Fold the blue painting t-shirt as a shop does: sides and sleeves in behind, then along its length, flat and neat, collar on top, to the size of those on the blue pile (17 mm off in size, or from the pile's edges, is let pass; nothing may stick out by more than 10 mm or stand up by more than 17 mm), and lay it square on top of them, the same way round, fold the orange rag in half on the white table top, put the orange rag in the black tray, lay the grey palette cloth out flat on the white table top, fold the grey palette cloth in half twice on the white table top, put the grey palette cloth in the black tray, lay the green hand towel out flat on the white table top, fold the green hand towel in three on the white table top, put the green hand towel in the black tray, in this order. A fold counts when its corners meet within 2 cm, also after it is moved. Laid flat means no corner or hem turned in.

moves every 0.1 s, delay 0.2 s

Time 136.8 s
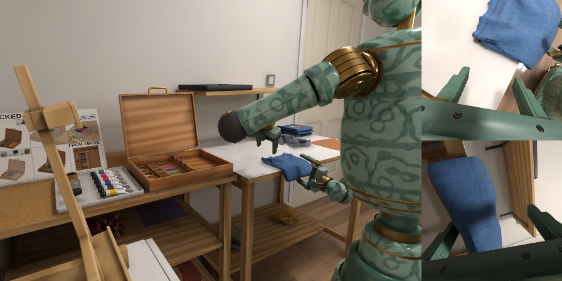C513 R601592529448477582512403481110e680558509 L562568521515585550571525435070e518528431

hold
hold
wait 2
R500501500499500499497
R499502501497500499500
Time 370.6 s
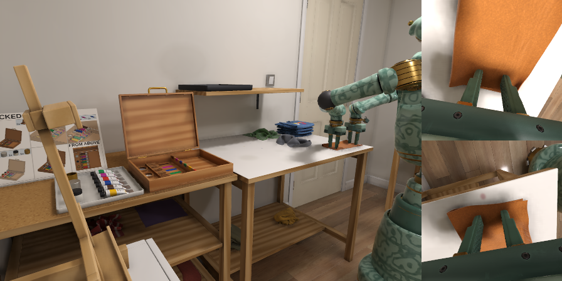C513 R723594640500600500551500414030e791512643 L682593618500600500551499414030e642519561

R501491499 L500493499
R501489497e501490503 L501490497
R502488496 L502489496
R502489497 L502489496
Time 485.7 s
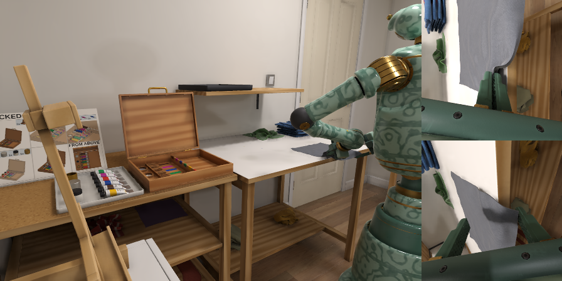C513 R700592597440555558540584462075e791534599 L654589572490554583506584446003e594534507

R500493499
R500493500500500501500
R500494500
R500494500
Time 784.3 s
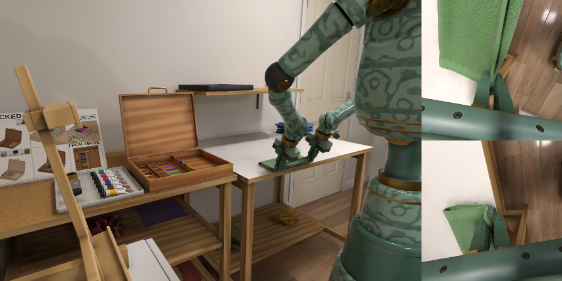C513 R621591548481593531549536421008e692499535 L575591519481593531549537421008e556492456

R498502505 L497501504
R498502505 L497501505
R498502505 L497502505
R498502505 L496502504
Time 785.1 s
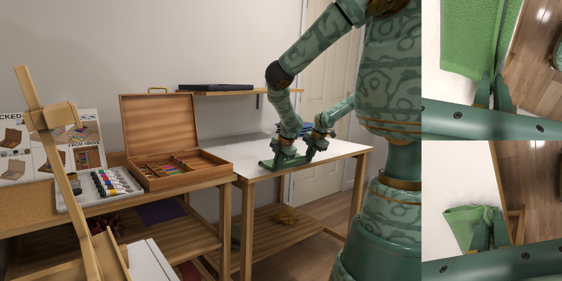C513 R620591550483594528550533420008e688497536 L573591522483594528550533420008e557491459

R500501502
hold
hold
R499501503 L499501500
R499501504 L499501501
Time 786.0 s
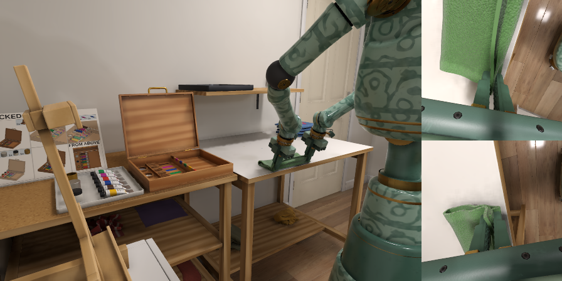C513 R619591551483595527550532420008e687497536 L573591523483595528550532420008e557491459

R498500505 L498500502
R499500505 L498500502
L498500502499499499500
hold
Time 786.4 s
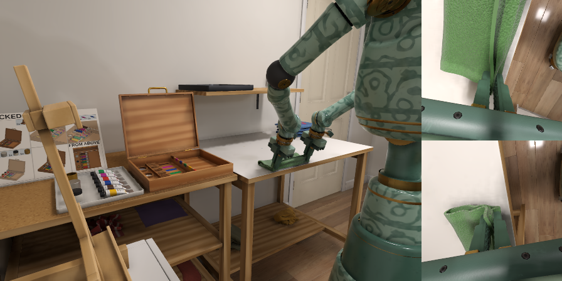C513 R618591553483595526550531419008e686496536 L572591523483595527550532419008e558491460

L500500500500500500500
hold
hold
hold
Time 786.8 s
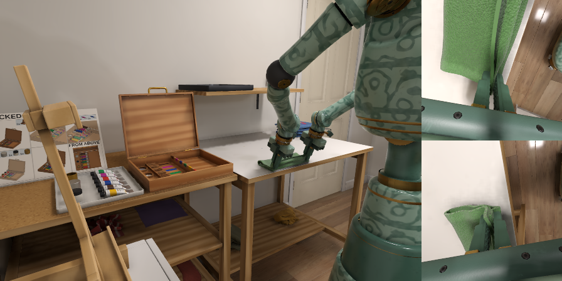C513 R618591553483595526550531419008e686496536 L572591524484595527550531420008e558491460

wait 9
R502501498496500497540 L501500497495500498540
R503501495492500495540 L502500495491500495540
R504500494490500494531 L503501494490500494537
R503499493490500494500 L504500494490500494500
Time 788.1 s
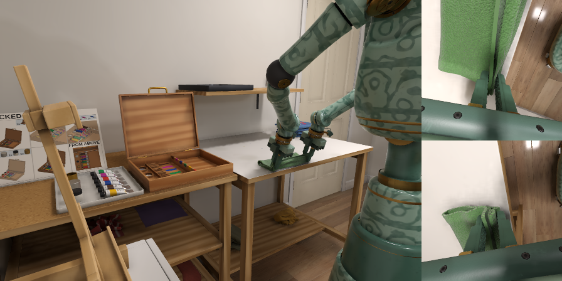C513 R619591552486596523551527418034e686496536 L572591523485596523551527418027e558491461

R504499494491500494500 L504499494491500494500
R504499494492500494500 L504498494492500495500
R503499495493500496500 L504498495493500496500
R502499495495500497500 L504499496495500497500
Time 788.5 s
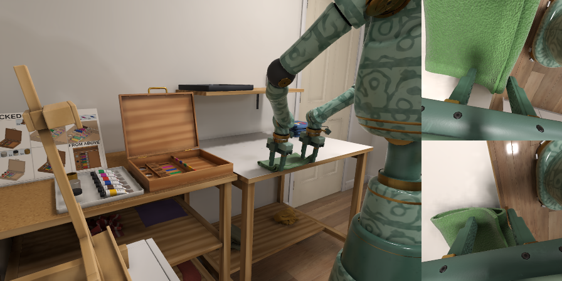C513 R620591550494599509553511416050e682495536 L574591521494599509553511416050e559490463

hold
L501500498
L500499499
hold
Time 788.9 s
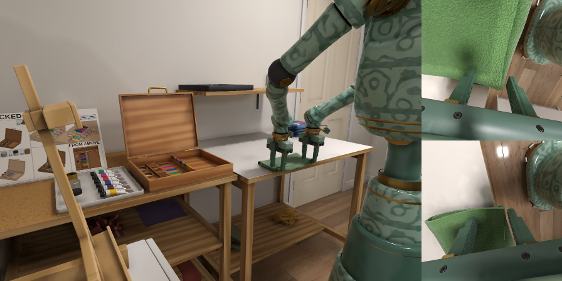C513 R621591548498600503553504415050e680495535 L575591519498600503553504415050e560490464

hold
hold
R501497499 L500497500
R501493499 L500494499
R500488500 L500489499
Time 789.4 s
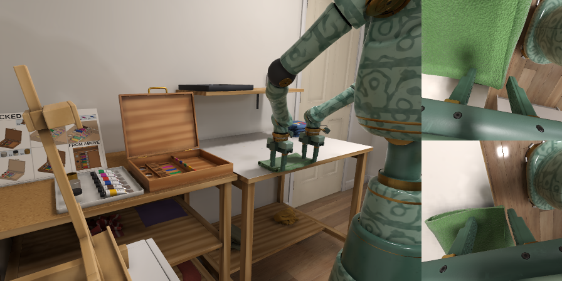C513 R621591548498600503553504415050e680495535 L575591519498600503553504415050e560489464

R500485500 L500485499e490489501
R500483500 L500483500
R500484499 L500484500
R501490500 L500490499
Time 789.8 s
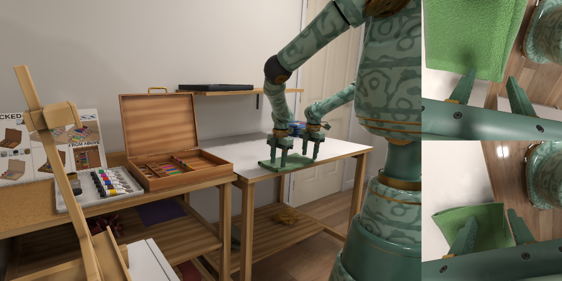C513 R621586548498600503553504415050e683493538 L575585519498600504553504415050e557487464

R500496500
hold
hold
R501501498504500502516 L501501499504500502516
R502503497508500505500 L502503497508500505500
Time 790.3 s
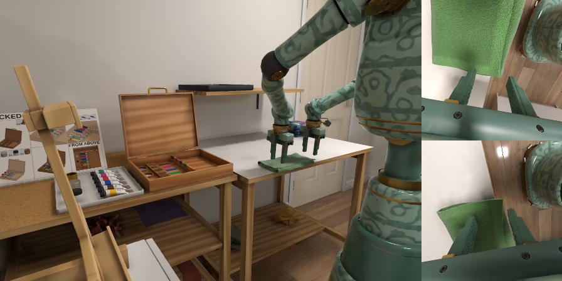C513 R621582548498600503553504415050e685491540 L575582519498600504553504415050e554484463

R504504496510500506500 L503504496510500506500
R503503496510500507500e512503502 L503504496510500506500
R503503496510500507500 L503503497510500506500
R502502496510500506500 L502503497510500506500
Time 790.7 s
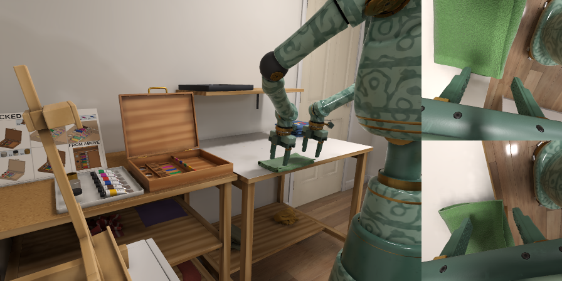C513 R622583547493599513553515416066e689493540 L575583518492599513552515416066e552485461

R503502496510500506500 L503503496510500506500
R503503496510500506500 L503503496510500506500
R502504497510500506500 L502504497510500506500
R502505498510500506500 L501505498510500506500
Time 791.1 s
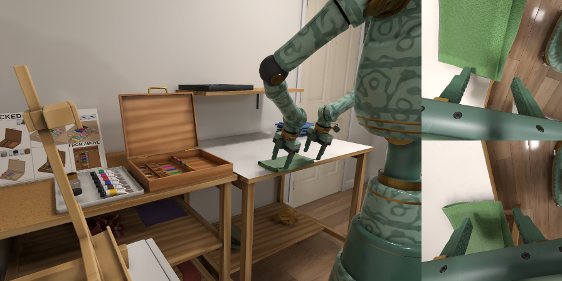C513 R623585546483595527550532420066e694495540 L577585517483595527550532420066e552488456

R502505498510500506500 L502505498510500506500
R501505497510500506500 L503505498510500506500
R501505497510500506500 L503505497511500506500
R502505497510500506500 L502505497511500506500e508511492
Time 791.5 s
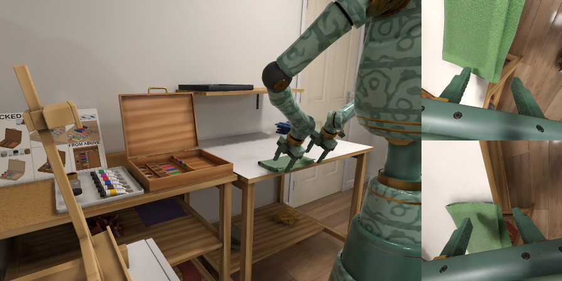C513 R624587545475588541546548425066e697499536 L577587516475588540547547425066e554493452

R502505497510500506500 L501504497510500507500
R501505498510499506500 L501504499509500506500
R499504502509499505500 L499505502508500505500
R497504505507500504500 L497504505507500504500
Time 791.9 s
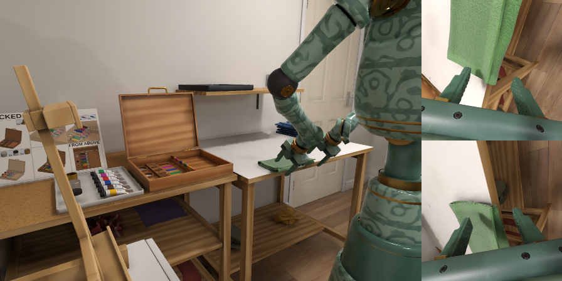C513 R624589544468578553541562433066e699503531 L578589515467578553541562434066e557498448

R496504507506500504500 L495504507506500504500
R496504507505500504500 L495504507506500504500
R496502506503500502500 L497502507
R497500506 L497500506
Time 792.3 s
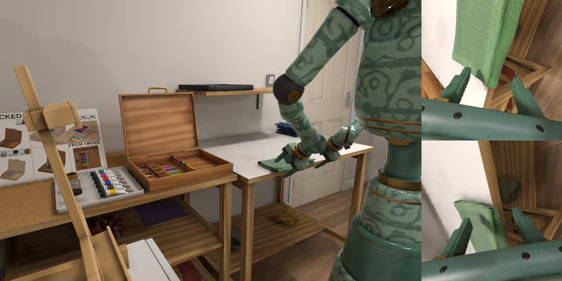C513 R623591545462569561537572441066e698506527 L577591517462570561537572441066e561502447

R497499505 L496500506
R497500505 L496500506
R497500505 L497499506
R497499505 L497499505
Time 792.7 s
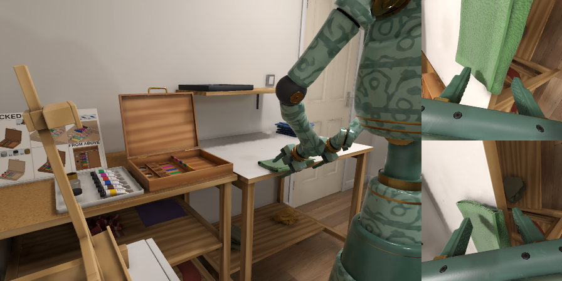C513 R622592548461567563536574443066e696506526 L575592519460567563536574443066e563503448

hold
hold
hold
R499499501 L499499501
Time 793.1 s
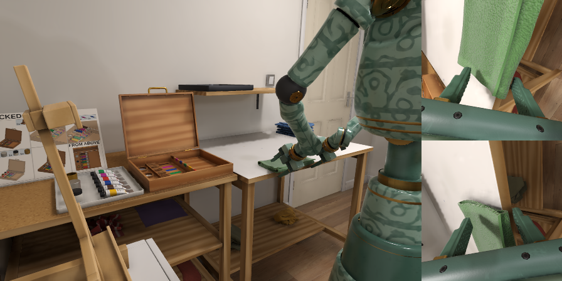C513 R620591550461567563536574443066e695506526 L574591521460567563536574443066e563502449

R498498503 L498498503
R498495503 L499495503
R500492501 L500492501
R500491500 L500491500
R500492500e501496505 L499492500
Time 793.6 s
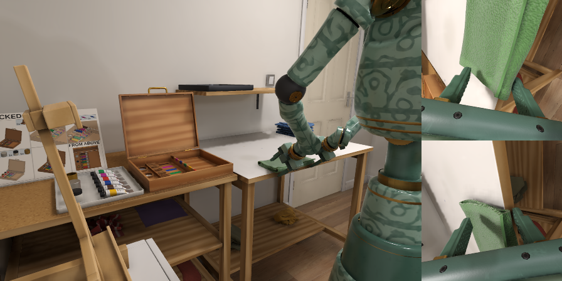C513 R620591551461567563536574443066e695506527 L573591522460567563536574443066e563502449

R500494501e500497504 L499495500
Re500499502
hold
R500500499
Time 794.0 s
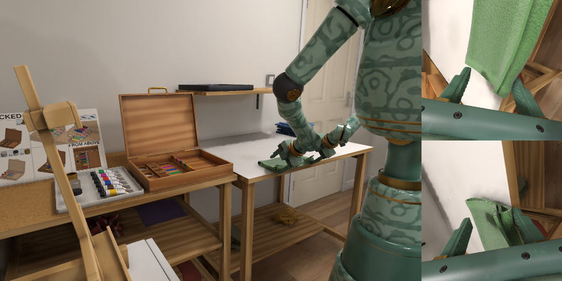C513 R620587551461567563536574443066e696504529 L573587522460567563536574443066e561500449

hold
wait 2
R500501499
hold
hold
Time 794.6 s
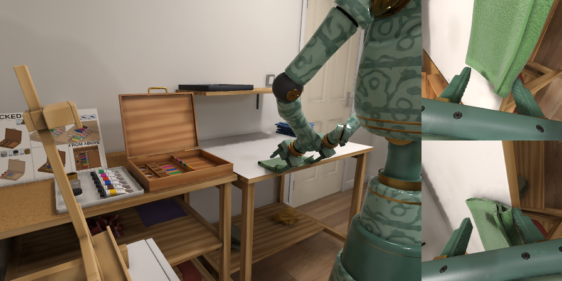C513 R620587551461567563536574443066e696504529 L573587522460567563536574443066e561500449

R500499500
hold
R501500500501500500497 L501500500500501500497
R501502499 L501501498
R501503497500500500497 L501502497
R501502497 L502503497
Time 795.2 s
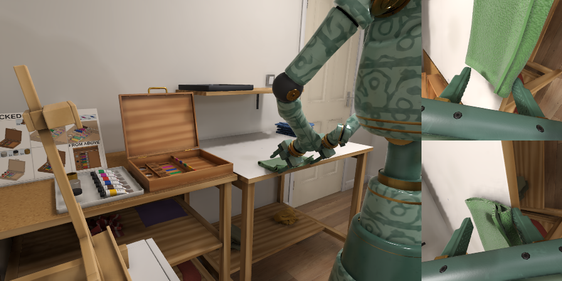C513 R620588551461567563536574443063e696504528 L573588522461567563535574443066e561500449

R501502498500500501497 L502502498
R501502498 L501502498
R502502498500500500497 L501502498500499500497
R501502498 L502502498
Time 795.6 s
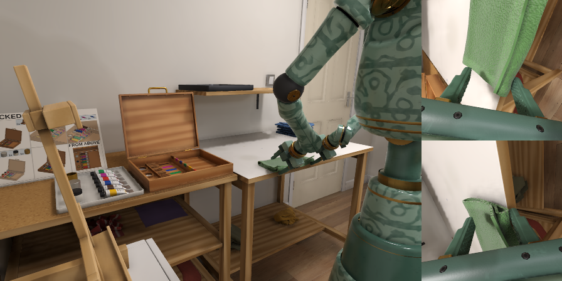C513 R620589550461567563535575443057e696505527 L574589521461567563535574443063e561501448

R501502498500500500497 L501502498500500500497
R501502497 L501502498
R501502498500500500497 L501503498500500500497
R501502498 L501502498
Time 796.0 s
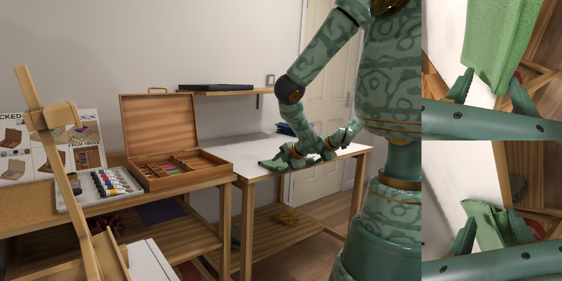C513 R621590549461567563535575443051e696506527 L574590521461567563535574443057e562502448

R501502498500500500497 L501501498500500500497
R501501499
R501500500500500500497 L500500500500500500497
hold
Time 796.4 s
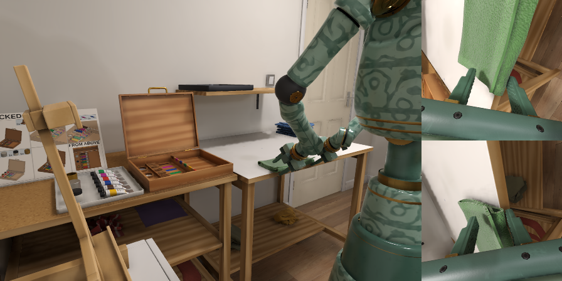C513 R621591548461567563535575443045e696506526 L575591520461567563535574443051e563502448

R500499500500500500497 L500500500500500500497
hold
R500500500500500500497 L500499500500500500497
hold
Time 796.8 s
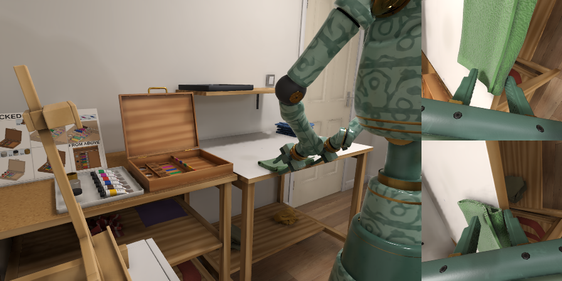C513 R621591548461567563535575443039e696506526 L575591520461567563535574443045e563502448

R500500499500500500497 L500500500500500500497
R500499499
R500499500500500500497 L501500499500500500497
hold
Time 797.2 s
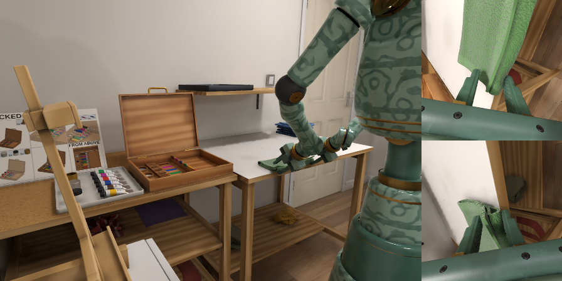C513 R621591548461567563535575443033e696506526 L575591520461567563535574443039e563502448

L500499500500500500497
hold
L500500500500500500497
R500500499500500500497
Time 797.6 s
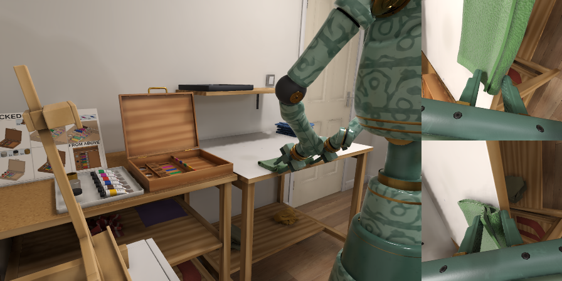C513 R621591548461567563535574443030e696506526 L575591520461567563535574443033e563502448

L500500499500500500497
R501500499500500500497
L501500499500500500497
R501501499500500500497
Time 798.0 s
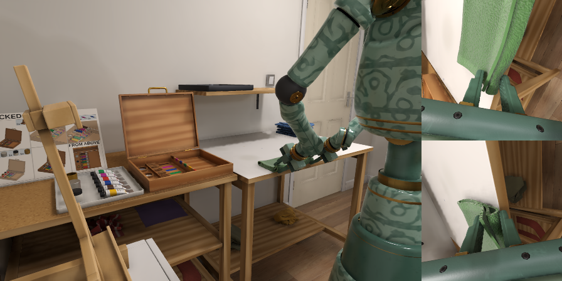C513 R621591548461567563535574443027e696506526 L575591520461567563535574443027e563502448

L501501499501500500497
R500501499500500500497
L501501499500500500497
R500500499
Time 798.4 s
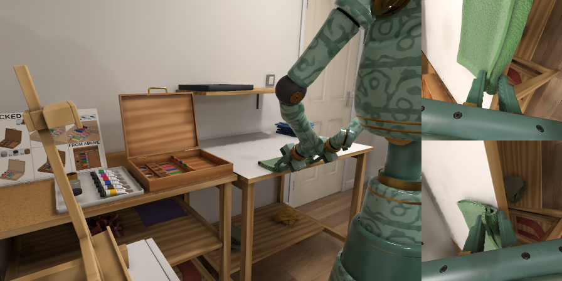C513 R621591548461567563535574443021e696506526 L575591520461567563536574443021e563503447

R501500499 L500501499
R501501499 L500501499
hold
R500500499
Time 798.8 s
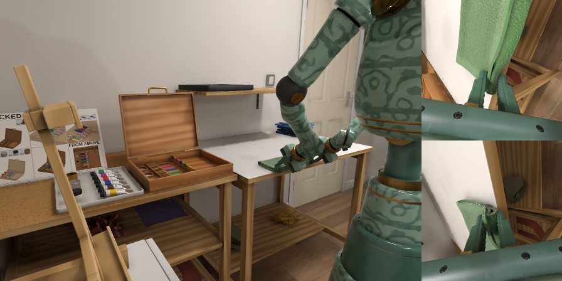C513 R621592548461567563535574443019e696506525 L575592519461567563536574443018e563503447

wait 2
L501500499
R501500498 L501500498e499499502
R502500497 L502499497
R503499497 L502499497
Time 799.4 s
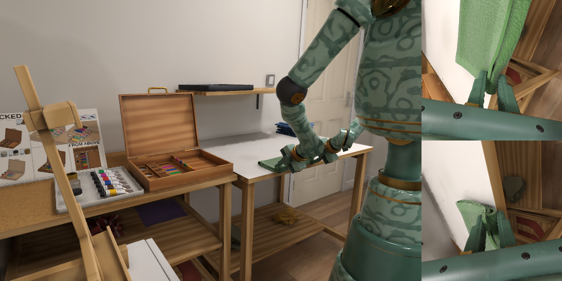C513 R622592547461567563535574443019e696507525 L575592519461567563535574443018e564503447

R502499496 L502500496
R502500496 L503500496
R502500496 L503499496
R503500496 L502499496
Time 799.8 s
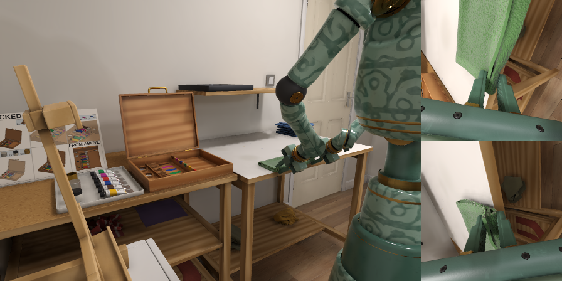C513 R622592546461567563535574443019e697507525 L576592518461567563536574443018e563503447

R502500496 L502500496
hold
hold
hold
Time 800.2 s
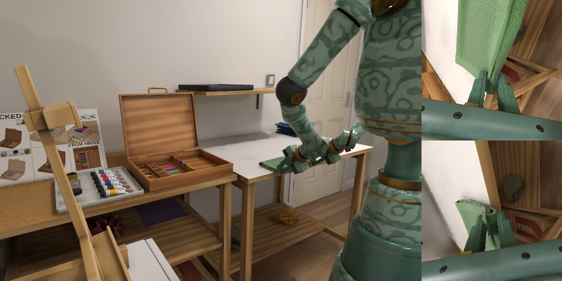C513 R623592545461567563535574443019e698507524 L577592516461567563536574443018e563503446

R499503503500500500540 L498503502500500500540
R497505506500500500540 L497505505500500500540
R497504505500500500531 L498504504500500500540
L499501502500500500513
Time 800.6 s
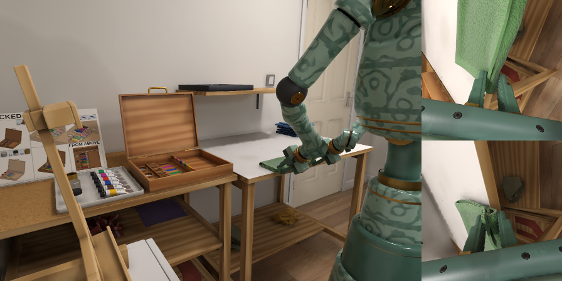C513 R623593545461567563535574443035e697507524 L577592517461567563535574443022e563503446

hold
hold
hold
hold
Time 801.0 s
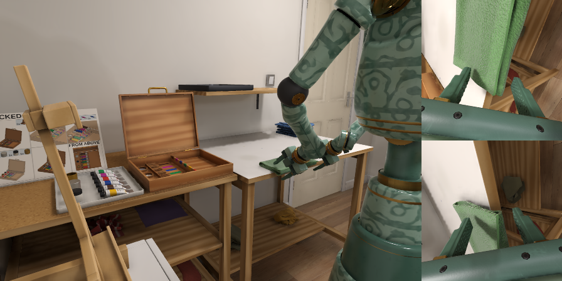C513 R622594546461567563535575443066e696507524 L576593518461567563536574443066e564504447

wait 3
R500505500 L501505499
R501510499 L501509499
R500509498 L501508499
R500504499 L500504499
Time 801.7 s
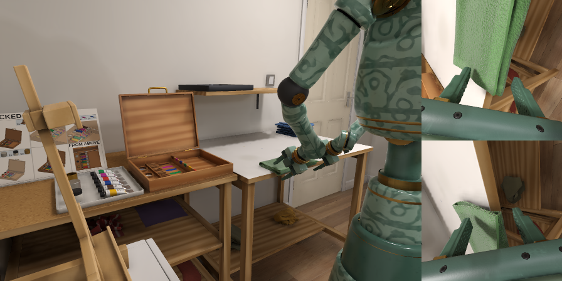C513 R622595546461567563535574443066e695508523 L576594518461567563536574443066e565504447

R500502500 L500502499
R500502500 L500502500
R499502501 L500502501
R499501502 L499500502
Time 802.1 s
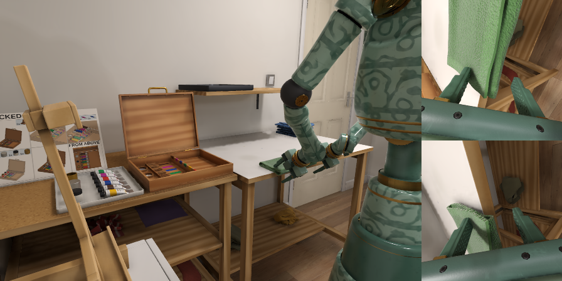C513 R622597546461567563535575443066e694508522 L576597517461567563536574444066e567505447

R498499502 L498499503
R498499503 L497500504
R498500503e495497503 L498500504
R499500503 L498500503
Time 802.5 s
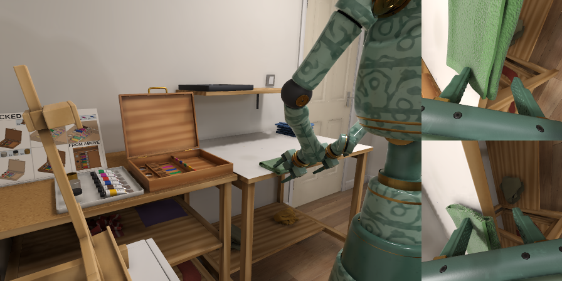C513 R622598546461567563535575443066e693508521 L576597518461567563536574444066e567505448

R499500503 L498500503
R499500502 L498500503
R499500502
L499499501
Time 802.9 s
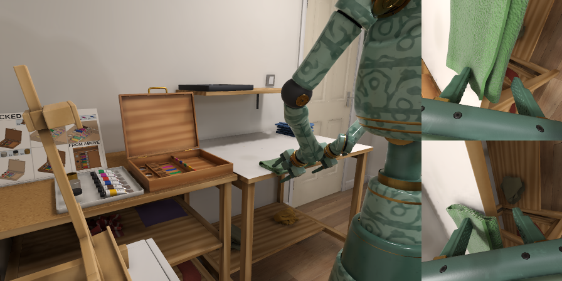C513 R621598548461567563535575444066e692508522 L575597520461567563536574443066e568505449

R500500500
hold
hold
R501500499 L501500498
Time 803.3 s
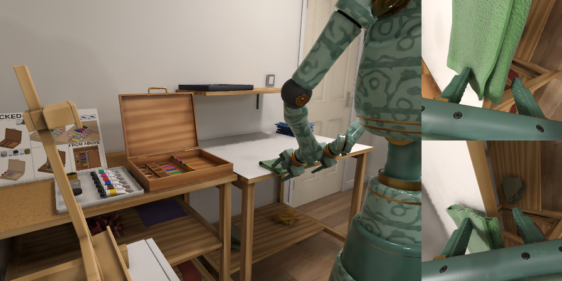C513 R621598548461567563535575444066e691508522 L575597520461567563536574443066e568505449

R502500497 L502500496
R502500496 L503500496
R502500496 L503500495
R503500496 L503500495
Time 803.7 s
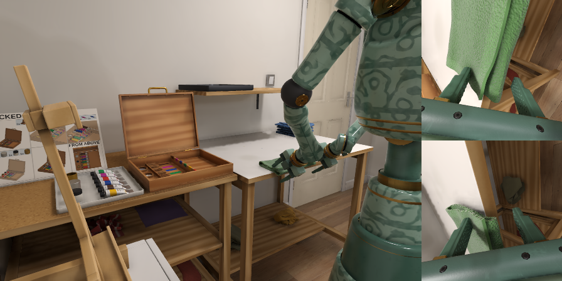C513 R622598547461567563535575443067e692508522 L575597519461567563535574443066e568505449

R503500496 L503500495
R502500496 L503500496
R502500496 L503500496
R501501497 L502501497
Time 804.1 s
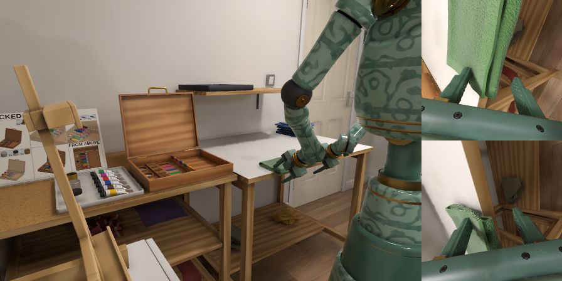C513 R623598546461567563535575444067e693508522 L576597517461567563536574443066e567505447

R500502499 L501502499e501499503
R500503500 L500503500
R500503500 L500503500
L500502501
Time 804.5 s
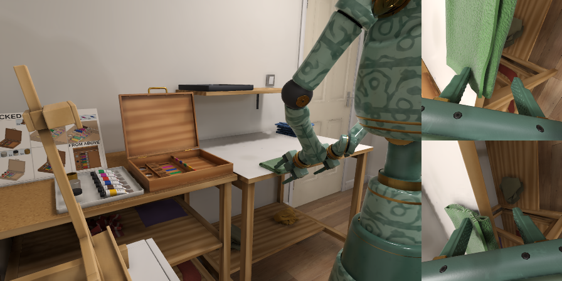C513 R623598545461567563535575444067e693508521 L577598517461567563535575444066e568505447

R499502501 L499501502
R498502503 L498501503
R498501503 L497501504
R497501504 L497501505
